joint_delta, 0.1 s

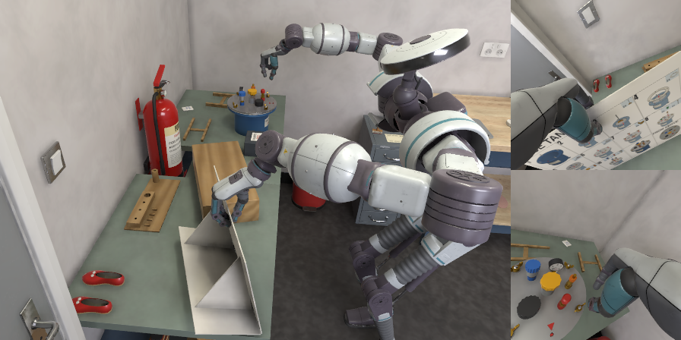R joints 107 110 -71 110 65 -70 56, 492 -783 271, 4 -2 -100, 63 -77 4, 9, tips 21 37 153, 23 79 155, 9 54 93. L joints -20 120 52 120 69 -65 74, 708 288 261, 0 0 -100, -98 -18 0, 0, tips 21 -48 152, 30 -66 154, 5 -67 154. Torso joints 402. Base. Camera 721 1152 1006, -8 -83 -56, -100 7 3

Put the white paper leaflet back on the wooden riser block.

R500499500499499500500501t500500500i500500500m500500500 L521486500530481489519500t502484494i500512495m501506497 B500500500
